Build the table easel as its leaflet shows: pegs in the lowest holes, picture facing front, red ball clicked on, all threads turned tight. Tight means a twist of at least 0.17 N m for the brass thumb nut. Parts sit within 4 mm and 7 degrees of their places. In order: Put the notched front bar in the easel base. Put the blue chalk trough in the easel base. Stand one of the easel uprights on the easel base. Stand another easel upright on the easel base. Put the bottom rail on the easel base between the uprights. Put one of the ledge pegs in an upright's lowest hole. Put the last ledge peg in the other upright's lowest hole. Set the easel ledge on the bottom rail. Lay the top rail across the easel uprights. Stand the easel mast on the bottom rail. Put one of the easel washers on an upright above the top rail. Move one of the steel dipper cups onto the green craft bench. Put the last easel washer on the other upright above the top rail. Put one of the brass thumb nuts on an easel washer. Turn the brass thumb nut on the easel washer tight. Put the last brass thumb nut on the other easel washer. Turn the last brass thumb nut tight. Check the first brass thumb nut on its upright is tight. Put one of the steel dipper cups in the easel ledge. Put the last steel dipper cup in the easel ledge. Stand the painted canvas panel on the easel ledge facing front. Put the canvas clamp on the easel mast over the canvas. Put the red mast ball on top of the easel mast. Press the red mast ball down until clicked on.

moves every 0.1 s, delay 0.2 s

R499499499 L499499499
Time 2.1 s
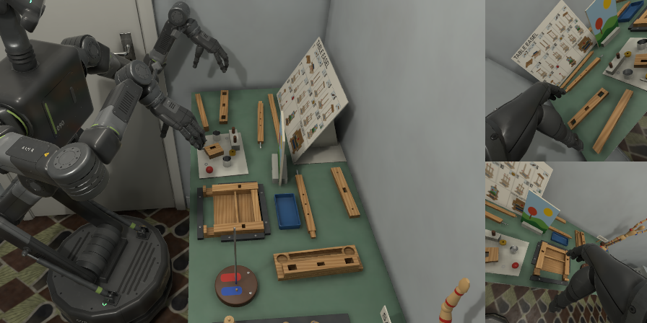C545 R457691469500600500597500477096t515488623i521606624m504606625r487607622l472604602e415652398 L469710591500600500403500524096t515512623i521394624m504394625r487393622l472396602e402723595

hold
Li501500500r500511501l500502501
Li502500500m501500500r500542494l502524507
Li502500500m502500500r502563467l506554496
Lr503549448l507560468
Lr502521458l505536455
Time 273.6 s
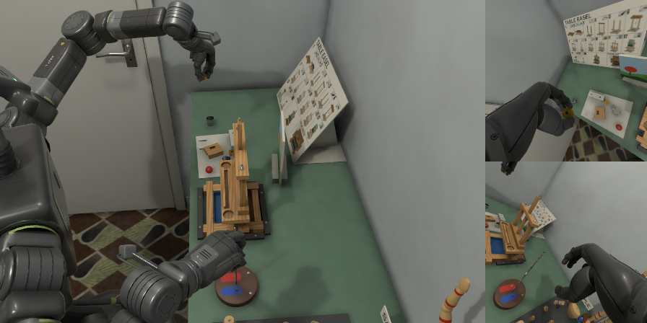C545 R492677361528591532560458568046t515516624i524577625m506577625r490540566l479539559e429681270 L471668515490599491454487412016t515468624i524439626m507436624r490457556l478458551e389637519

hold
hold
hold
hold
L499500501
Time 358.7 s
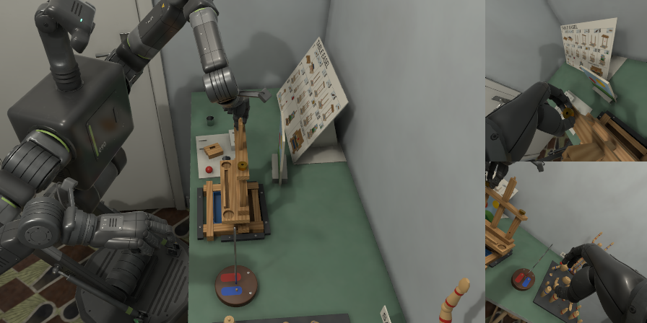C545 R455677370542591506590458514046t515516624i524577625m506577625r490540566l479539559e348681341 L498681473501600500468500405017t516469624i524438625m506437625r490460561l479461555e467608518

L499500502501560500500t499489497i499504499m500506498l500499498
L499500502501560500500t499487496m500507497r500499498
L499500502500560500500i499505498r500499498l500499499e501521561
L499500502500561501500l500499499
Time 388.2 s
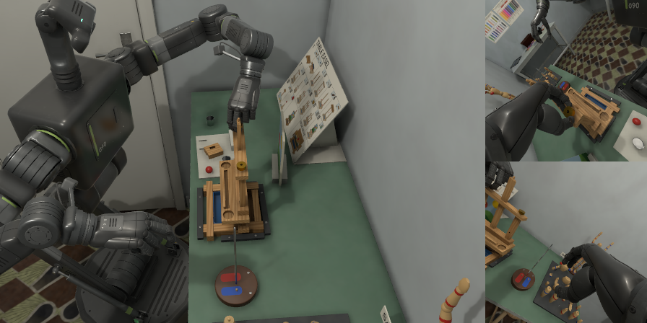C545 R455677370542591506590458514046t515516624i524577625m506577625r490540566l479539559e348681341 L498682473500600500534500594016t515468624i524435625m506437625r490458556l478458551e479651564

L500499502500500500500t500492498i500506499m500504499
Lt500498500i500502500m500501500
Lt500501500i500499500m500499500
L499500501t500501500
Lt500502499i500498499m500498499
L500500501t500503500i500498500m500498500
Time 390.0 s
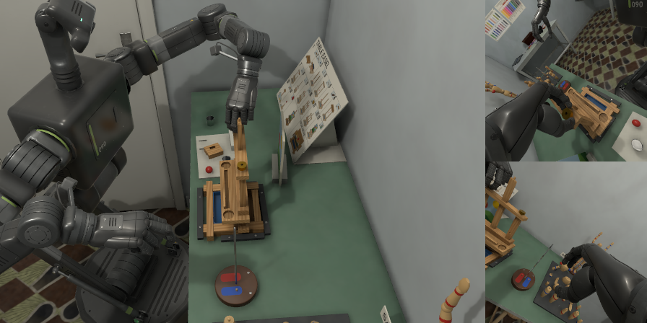C545 R455677370542591506590458514046t515516624i524577625m506577625r490540566l479539559e348681341 L496682473501600500531500595021t515472624i524436625m506434626r490460566l479461559e479651565

Lt501490498i499503499m500506499
Lt502476493i498508497m499513496r500500497l501500498
Lt504466486i498514494m499518493
Lt503473489i499510496m499516493r500500497l501500497
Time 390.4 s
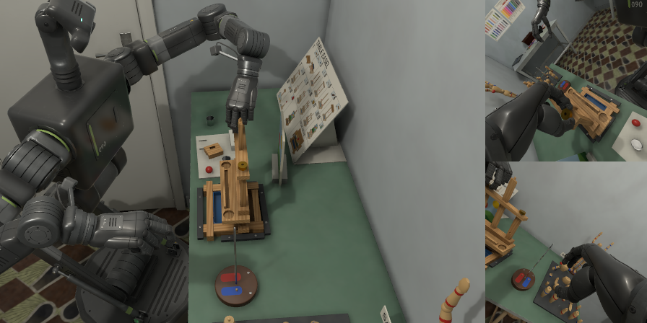C545 R455677370542591506590458514046t515516624i524577625m506577625r490540566l479539559e348681341 L496682474501600500531500595016t515469624i523442625m506434625r490460566l478461559e478651565

L500499500500502500500t501475489i499508497m500518492r500500497
L501499500500512500500t499479491i499505498m500519492l501500498
L502499500500522500500t498478490i499506498m499520491r500500497l500500498e509501484
L502499500500529500500t498477490l500500498
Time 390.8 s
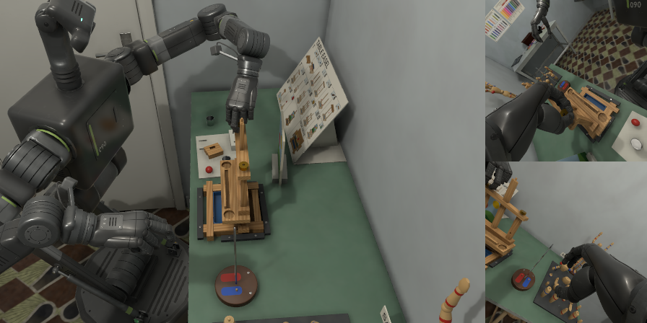C545 R455677370542591506590458514046t515516624i524577625m506577625r490540566l479539559e348681341 L496682474501600500533500594004t518461622i523450622m507435625r490460562l479461556e478651565

L502499500500530500500i498506498m499519492r500499497l500499498
L502499500500530500500t497479491i498505498m500517493r500499497l500499498
L502499500500531500500t495482492i499504498m501514494l500499498e512500472
L502499499501531500500t498483493i500502499m500512495r500499498l500499498
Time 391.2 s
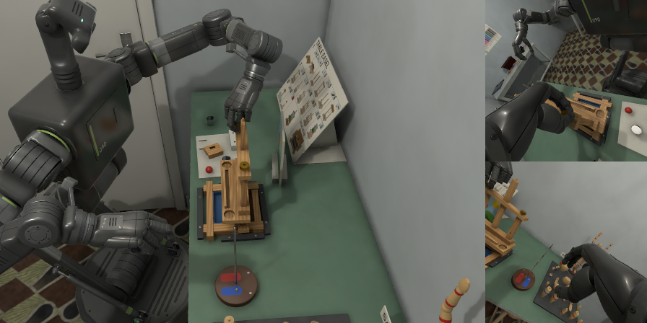C545 R455677370542591506590458514046t515516624i524577625m506577625r490540566l479539559e348681341 L497682474501600500565500576002t520461623i522451622m505438625r490460559l479460553e482652558

L502500499501533500500t497486495i500501500m501510496
L502500499501543500500t496488496i499500500m500509497r500499499l500499499e511499460
L501500499500548500500t495490497i499500500r499498499
L501500498500534500500t495495498i501500500
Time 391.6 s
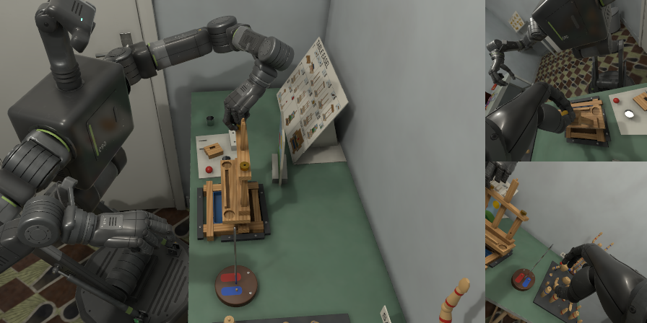C545 R455677370542591506590458514046t515516624i524577625m506577625r490540566l479539559e348681341 L498682474501600500591500542001t522460622i522449623m506439625r490459556l478459551e487653547

L501501498501515500500t494498499i501501500m500505498
Lt494501500m500503499
Lt494502501i500501500m500502500
Lt494503501m500501500r500500501l501500501
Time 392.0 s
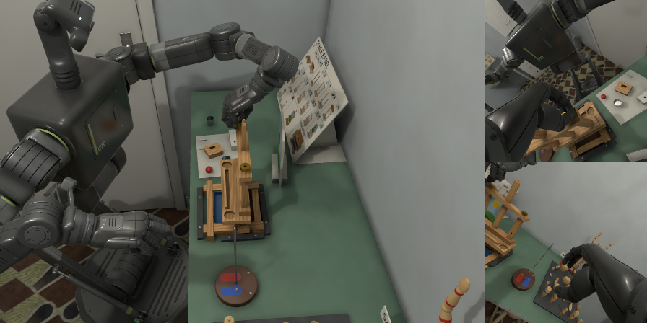C545 R455677370542591506590458514046t515516624i524577625m506577625r490540566l479539559e348680341 L498682474500600500600500504000t522456621i523446624m506443624r490457556l478458551e489653536

Lt494503502r500501502
Lt493504502i500501500r500501502l501501502
Lt493505502m501500500r500501503l501501502
Lr500501503l500501503
Lt493505502r500501503l500501503
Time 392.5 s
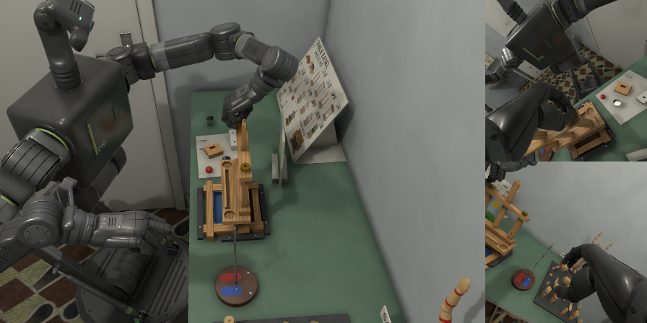C545 R454677370542591506590458514046t515516624i524577625m506577625r490540566l479539559e348680341 L497682474500600500600500504000t522457622i524445625m506443624r490458557l479459552e489653536

Lt493506502r500501503
Ll501501502
Lr500500502
Lr500500502l501500502
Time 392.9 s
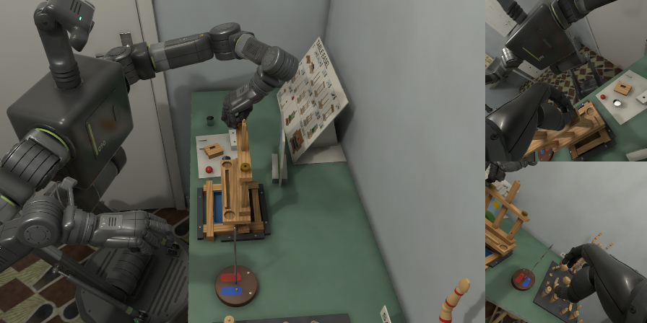C545 R454677370542591506589458514046t515516624i524577625m506577625r490540566l479539559e348680341 L497682474500600500600500504000t522458623i524445625m507443625r490459562l478460556e489653536

hold
L502500499l500500501
L502498499r500500501
L501496499t494506501i500499500m499499500
L501495499i500497500
L501495500t495506501m500499501r500500502l500500501
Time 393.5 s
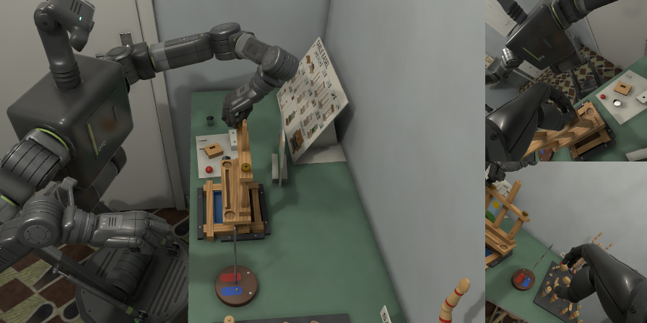C545 R455677370542591506590458514046t515516624i524577625m506577625r490540566l479539559e348680341 L498682474500600500600500504000t520458623i524445625m507443625r490459564l479461558e489653536

L501495500t494507502
L501495500t494507501
L501494500t494508501e499492500
L501495500t494507501
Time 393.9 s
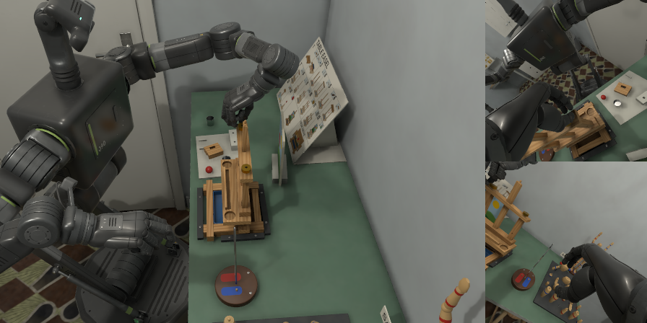C545 R455677370542591506590458514046t515516624i524577625m506577625r490540566l479539559e348680341 L498680474500600500600500504004t518461624i524442625m507442625r490460566l478461559e489652535

Lt494507501
L500498500
Lt501498500
Lt503496500
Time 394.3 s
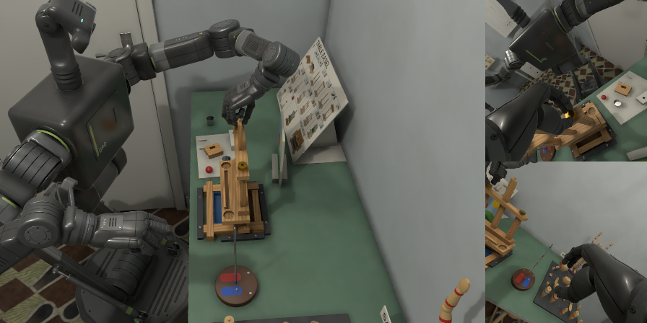C545 R455677370542591506590458514046t515516624i524577625m506577625r490540566l479539559e348681341 L498679473500600500600500504012t512469625i524442625m507442626r490460566l478461559e489650535

hold
hold
hold
L500499502
hold
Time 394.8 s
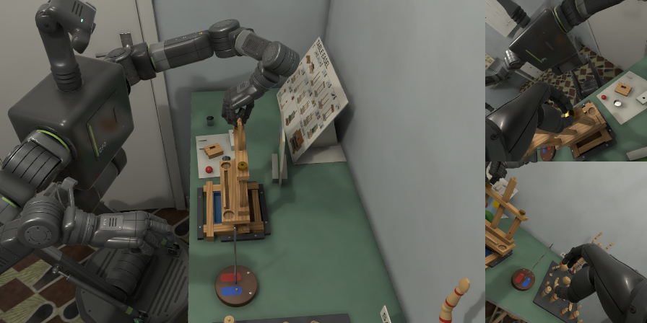C545 R455677370542591506590458514046t515516624i524577625m506577625r490540566l479539559e348681341 L498679473500600500600500504008t514465625i524442625m507442626r490460566l478461559e489650535

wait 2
L500494501t501502500i500497500m500498500e498493500
L500489501e497488499
L500486501e496485499
L499490501t500502500i500498500m500498500e497489499
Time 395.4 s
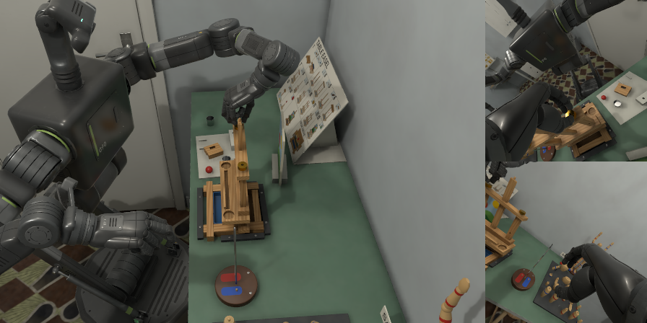C545 R455677370542591506590458514046t515516624i524577625m506577625r490540566l479539559e348681341 L498677474500600500600500504010t515466625i524441625m507441626r490460566l478461559e489649535

L500498501t500507500i500493500m500493500e499494499
L501508500t500512500i500488500m500487500e500502501
L501509501
hold
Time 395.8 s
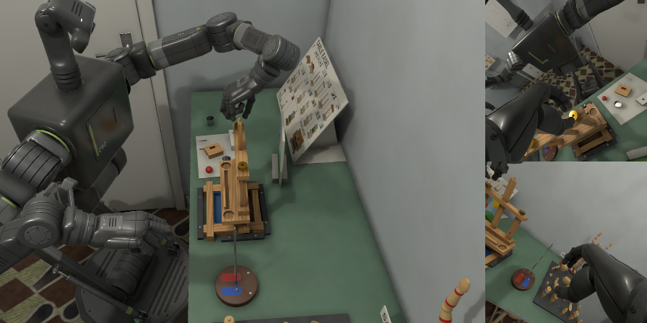C545 R455677370542591506590458514046t515516624i524577625m506577625r490540566l479539559e348681341 L498675473501600500600499504021t515471625i524435625m507435626r490460566l478461559e488645535

hold
Lt500501500
hold
hold
hold
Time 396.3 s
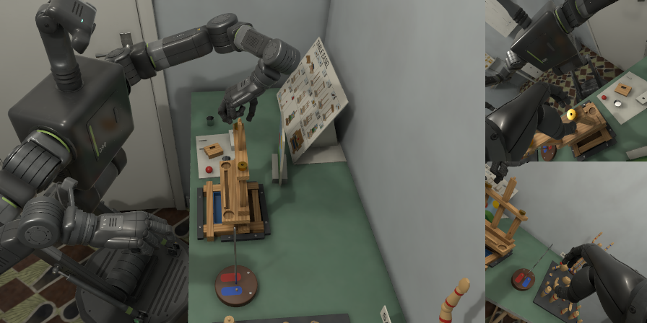C545 R455677370542591506590458514046t515516624i524577625m506577625r490540566l479539559e348681341 L498677473500600500600500504038t515479625i524427625m507426626r490460566l478461559e488646535

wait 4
L497503500
L495507498
L495509498
L498509500
L499508501
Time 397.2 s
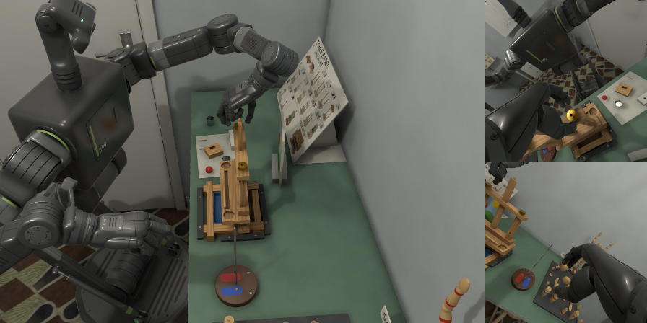C545 R455677370542591506590458514046t515516624i524577625m506577625r490540566l479539559e348681341 L497679473500600500600500504038t515479625i524427625m507426626r490460566l478461559e488646535

L500508502
L500505501
hold
hold
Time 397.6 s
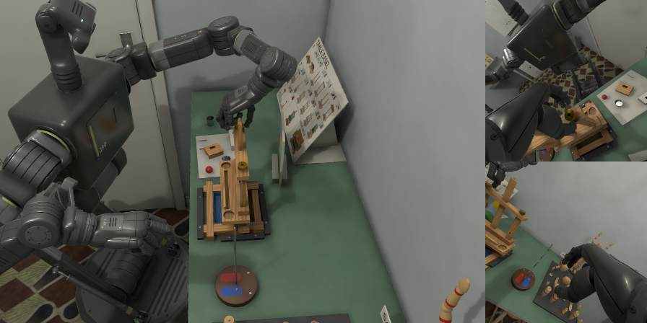C545 R455677370542591506590458514046t515516624i524577625m506577625r490540566l479539559e348681341 L497682473500600500600500504038t515479625i524427625m507426626r490460566l478461559e488648536

Lt500496500i500502500m500504500
Lt500491500i500508500m500509500
Lt500488500i500511500m500512500
Lt500498499i500501500m500502499
Lt500496498i499498499m499500498r500500499
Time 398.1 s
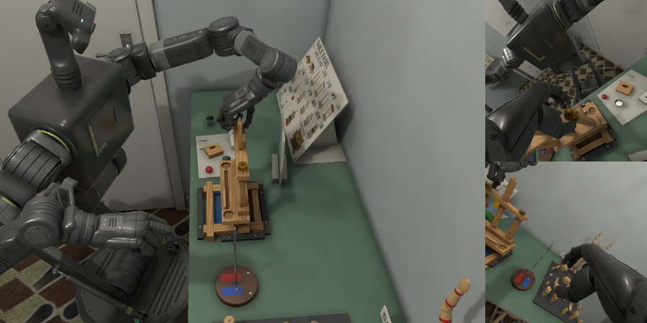C545 R455677370542591506590458514046t515516624i524577625m506577625r490540566l479539559e348681341 L497682472500600500600500504030t515475625i524430625m507431626r490460566l478461559e488649536

Lt501492497i499500499m499501498r500500497l501500497
Lt501488497i499504499m500504499
Lm500503499r500500497
Lt501489497i500505499m500505499r500500497l501499498
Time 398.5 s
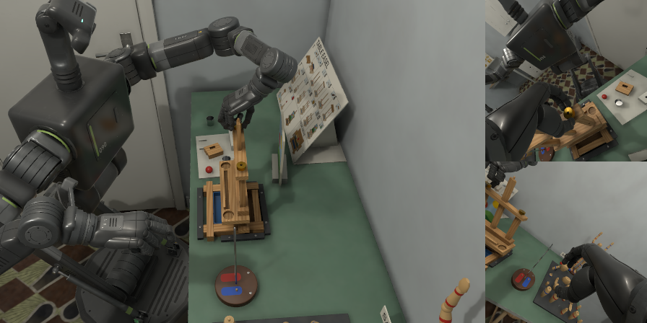C545 R455677370542591506590458514046t515516624i524577625m506577625r490540566l479539559e348681341 L497682472500600500600500504021t515471624i523433625m506435624r490460565l478461558e488649536

Ll501499498
Lr500500497l500500498
Lt500488497l500500498
Lt500494499i500502500m500502500r500500499l500500499
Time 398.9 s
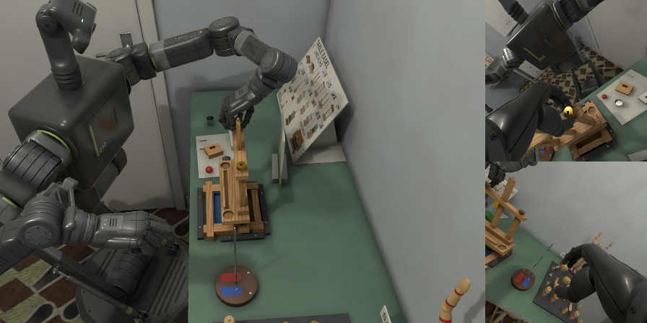C545 R455677370542591506590458514046t515516624i524577625m506577625r490540566l479539559e348681341 L497682472500600500600500504017t516469623i524435624m506437624r490460561l479460555e488649536

Lt500500499i500499500m500499500r500500501l500500501
Lt500501500
Lt500501500i500498500m500498500
Lt500501500i500497500m500497500r500500501
Lt500501500i500498500
Lt500501500i500501500
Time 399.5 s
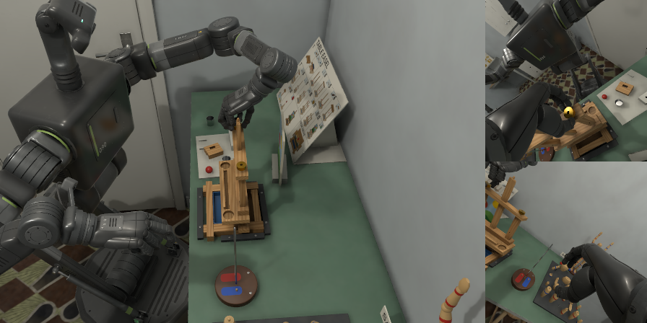C545 R455677370542591506590458514046t515516624i524577625m506577625r490540566l479539559e348681341 L497682472500600500600500504022t516471624i524434625m506436624r490460561l478460555e488648536

Li500501500
L500499502500495500500i500498501m500499501r500500505l500501505
L500499503500487500500t499501501i500499501r500500502l500500502
L501499504499480500500r500500502l500500502e496498519
L501500504499478500500i500501500r500500502l501500502e495498521
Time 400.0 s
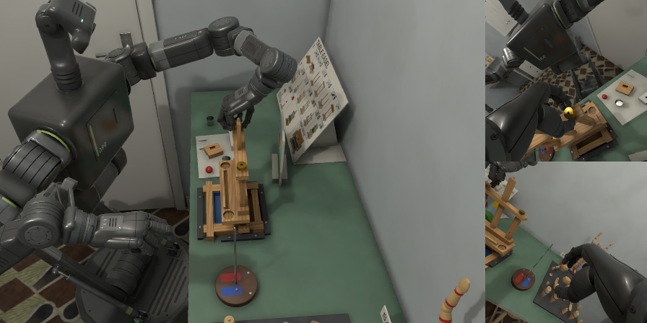C545 R455677370542591506590458514046t515516624i524577625m506577625r490540566l479539559e348681341 L497682472500600500600500506024t516472624i524433625m506433625r490460563l478461556e488649536

L500499503500482500500r500500502l500500502e495497517
L499500502500490500500l500500501
hold
hold
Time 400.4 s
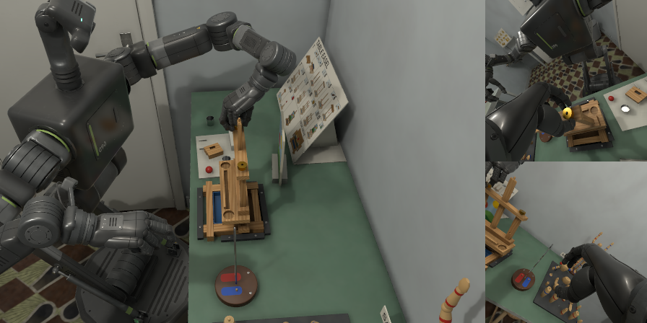C545 R455677370542591506590458514046t515516624i524577625m506577625r490540566l479539559e348681341 L497682473500600500595500532026t515474625i524432625m506433625r490460566l479461559e487648543

Lt500493500i500505500m500505500
hold
Lt500496500i500505500m500505500
Lt500500499i500506500m500500499
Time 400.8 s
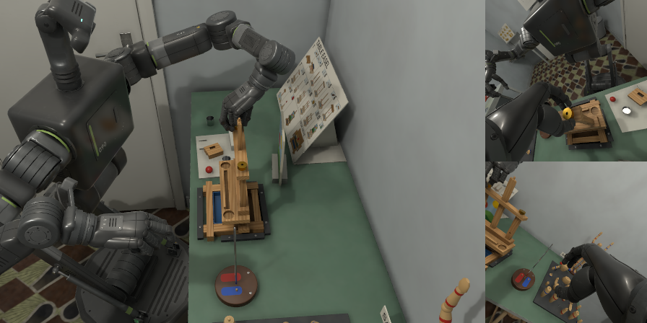C545 R455677370542591506590458514046t515516624i524577625m506577625r490540566l479539559e348681341 L497682473500600500594499535023t515472625i524434625m506434625r490460566l478461559e486648544

Lt501484495i499506498m500507497r500500499l501500499
Lt503470489i498511496m500512495r500500497l501500497
Lt503469488i498511495m500513494
L500499501t503473490m499513495r500500497l501500497
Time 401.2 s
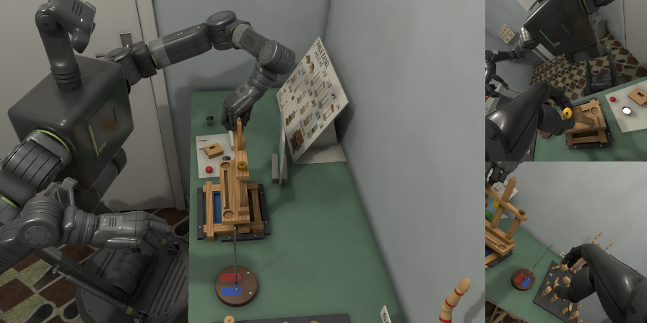C545 R455677370542591506590458514046t515516624i524577625m506577625r490540566l479539559e348681341 L497682473500600500594499535018t515470625i524439626m506436625r490460566l479461559e487648544

L500499501500504500500r500500497
L500499501500513500500m499514494r500500497l500500498
L501499501500520500500r500500497l500500498
L501499501500523500500
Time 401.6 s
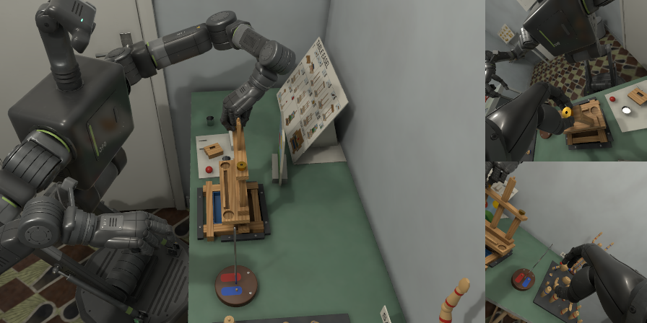C545 R455677370542591506590458514046t515516624i524577625m506577625r490540566l479539559e348681341 L497682473500600500594500533015t515468625i524439625m506436625r491460562l479461556e487648544

L501499501500518500500r500499497l500499498
L500499502500510500500
hold
L500499502500501500500t500471487i497513495m500514494r499499499l500499499
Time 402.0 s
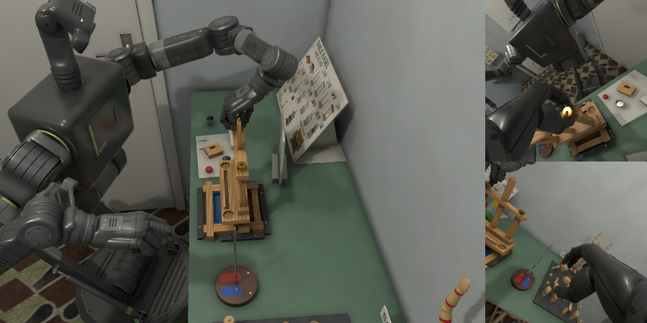C545 R455677370542591506590458514046t515516624i524577625m506577625r490540566l479539559e348681341 L497682473500600500600500507014t517467625i524438625m505437625r491460559l479460553e488649537

Lt500468485i497515494m500516493r499499499
Lt500466484i497516494m501517492l500499499
Li497517494r500499499
hold
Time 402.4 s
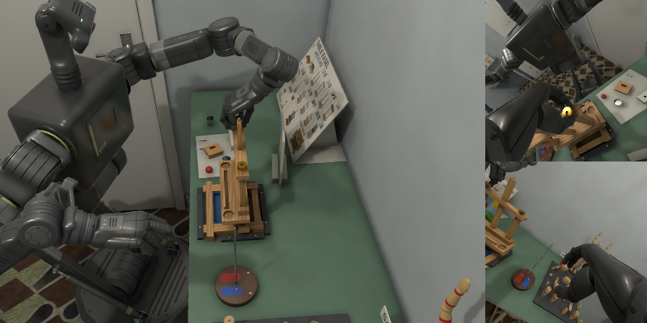C545 R455677370542591506590458514046t515516624i524577625m506577625r490540566l479539559e348681341 L498682473500600500600500504014t517466624i524438625m504437625r490459557l478459552e488649536

L499499502t500467484i497516494m499517492r500498499
Lt499469485i497515494m499515493
Lt499470487i497514495m499514494
Lt499472488i497513495m500515493
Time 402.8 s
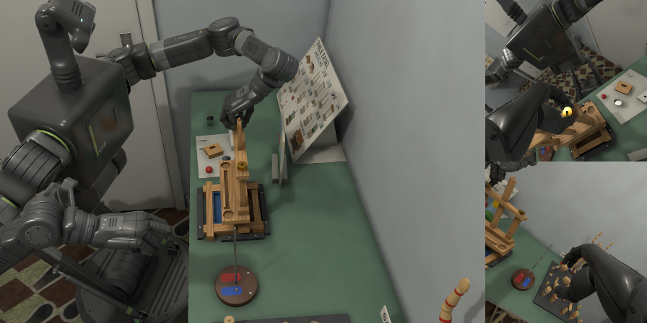C545 R455677370542591506590458514046t515516624i524577625m506577625r490540566l479539559e348681341 L497682473500600500600500504014t517467624i525439625m507436625r490458556l478458551e488649536

L500499502500506500500t500472488e500496495
L500499501500512500500
L500499501500511500500
L500499501500506500500
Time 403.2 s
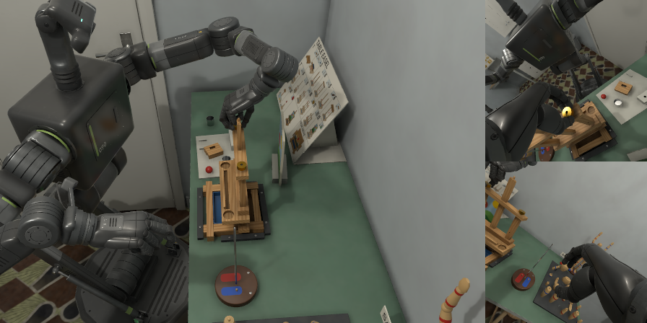C545 R455677370542591506590458514046t515516624i524577625m506577625r490540566l479539559e348681341 L497682473500600500600500502014t515467624i525439625m506436625r490457556l478458551e488649536

L500499502
hold
hold
hold
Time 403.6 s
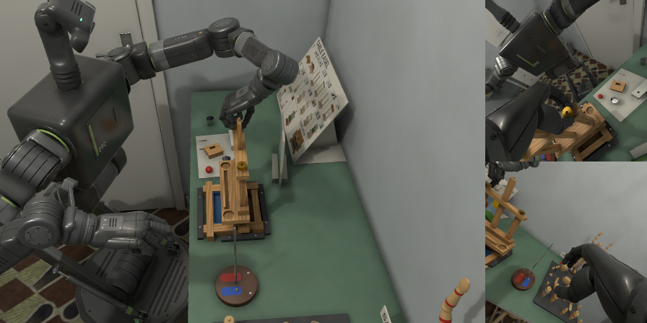C545 R455677370542591506590458514046t515516624i524577625m506577625r490540566l479539559e348680341 L498682473500600500600500492014t515467624i525439625m507436625r490457556l478458551e489648534

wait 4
Lt500482494i498508497m499510496
Lt500497499i500501499m500502499
Lt500501500i500499500m500499500
Lt500501500i500499500m501499500
Lt500501500i500498500m501498500
Lt500502500i500497500m500497500
Lt500508499i500493500m500493499r500502502l500501502
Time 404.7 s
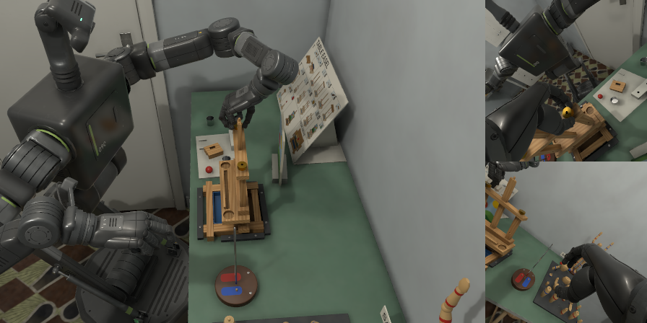C545 R455677370542591506590458514046t515516624i524577625m506577625r490540566l479539559e348680341 L498682473500600500600500492019t515470625i525437625m506434626r490457556l478458551e489648534

Li499495500r500503504l501503503
Lt500504500m500498500r500502507l501502505
Lm500502500
L499499501500492500500r500501503l500500502
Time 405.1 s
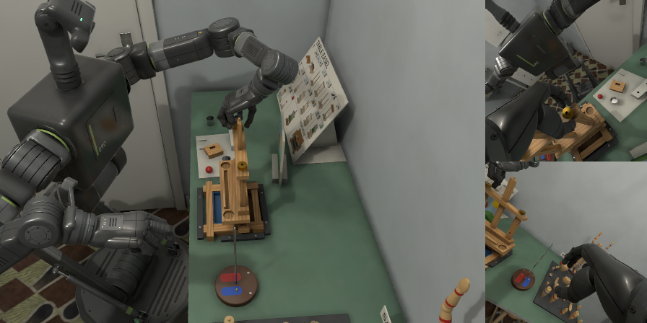C545 R455677370542591506590458514046t515516624i524577625m506577625r490540566l479539559e348680341 L498682473500600500600500492032t515477624i524431625m507427625r490459559l479460554e489648534

L499499502500472500500m500502500r500500502l500500502
L499499503500454500500r500500502e491498540
L499500503499445500500r500500502l500500502
L498499503499443500500t500497500i500502501m500503501r500500502l500500502
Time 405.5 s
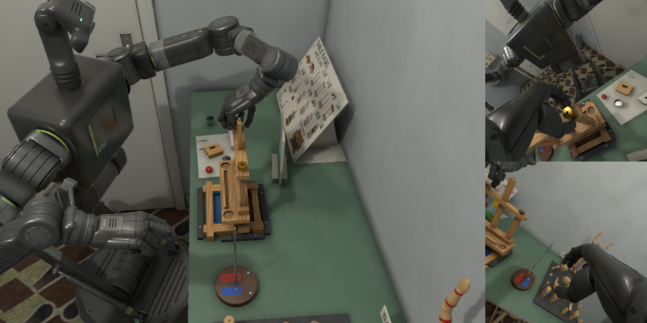C545 R455678370542591506590458514046t515516624i524577625m506577625r490540566l479539559e348680341 L497682473500600501599500515031t515477625i524431625m507430625r490460564l479461557e488649537

L498499502499442500500t500493499i499501500m500502500r500500501e479497551
L498498501499450500500t500499500m500501500
L499498500499469500500t499500500i500501500m500501500
hold
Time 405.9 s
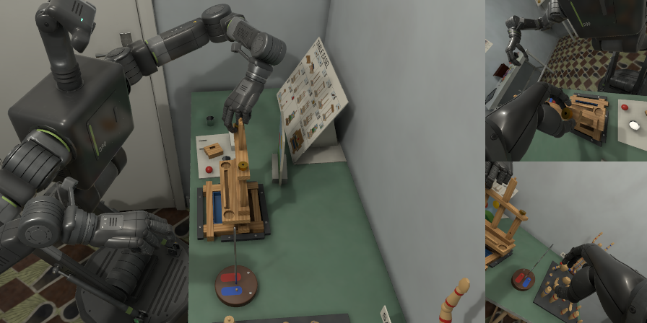C545 R455677370542591506590458514046t515516624i524577625m506577625r490540566l479539559e348681341 L497682474500600501562499579025t515472624i523432625m507432625r490460566l478461559e482648555

L501500500
Lt500496500i500503500m500505500
Lt500495500i500505500m500506500
Lt500495500i500505500m500503500
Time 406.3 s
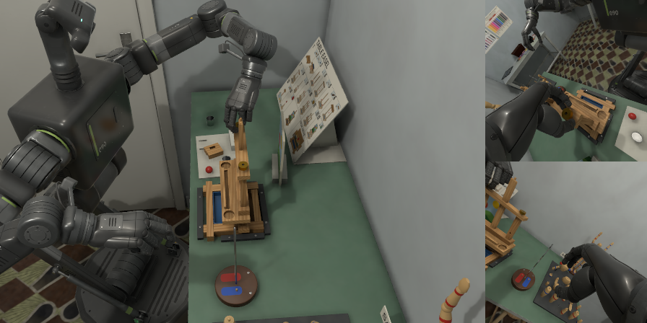C545 R455677370542591506590458514046t515516624i524577625m506577625r490540566l479539559e348681341 L497682474500600500547500588025t515473624i524433625m507433626r490460566l478461559e479647562

Lt500496500i500505500m500500499
Lt500497499i500502499m500504498
Lt502483494i499507497m499512495r500500498l501500498
Lt503475490i498511496m499516494r500500497
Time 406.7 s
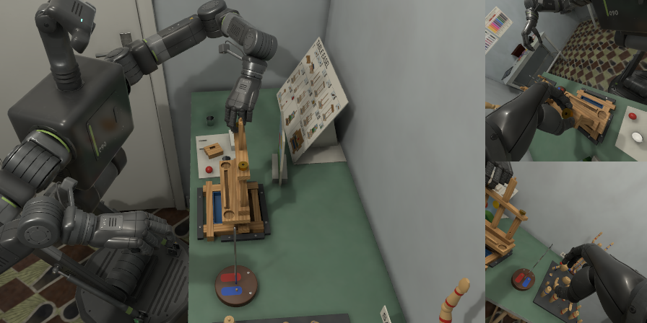C545 R455677370542591506590458514046t515516624i524577625m506577625r490540566l479539559e348681341 L497682474500600500547500588017t515469625i524439625m507434626r490460566l478461559e479647562

Lr500500497l501500497
L500499501500507500500t502477491r500500497
L501499501500525500500r500500497l501500498e510501481
L502499501500541500500r500500497l500500498
L503499501500550500500e519502456
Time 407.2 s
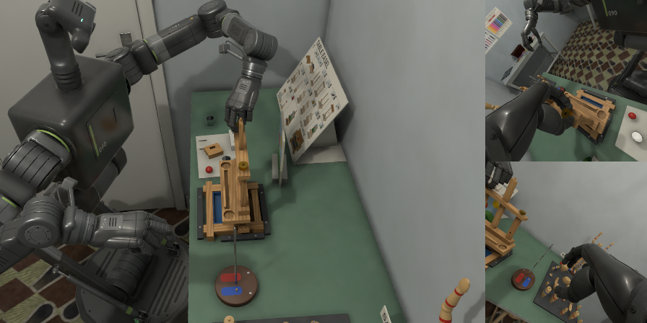C545 R455677370542591506590458514046t515516624i524577625m506577625r490540566l479539559e348681341 L497682474500600500549500587013t516467624i524441625m506436626r490460562l479461556e479647561

L502499501500551500500t498478492r500500497l500500498
L502499501501552500500t498475489i498510496m500516493l500499498e514500452
L501499501501544500500t497471487i498512495m500517492r500499498l500499498
L500499501501527500500t497469485i498514494m499519491
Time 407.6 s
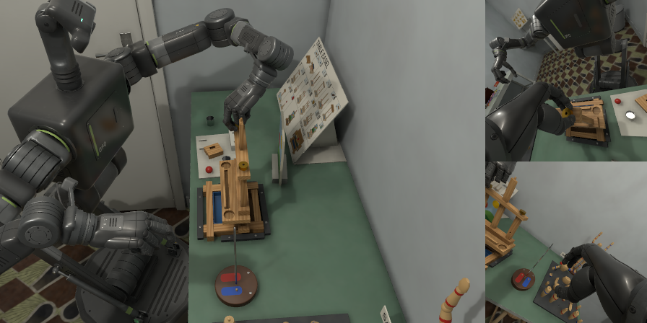C545 R455678370542591506590458514046t515516624i524577625m506577625r490540566l479539559e348681341 L498682474500600500590500544012t519466624i523441625m506437625r490460559l479461554e486648547

Lr499499499l500499499
Lt495470485i497513495r499499499l500499499
Lt495471486i497511496
hold
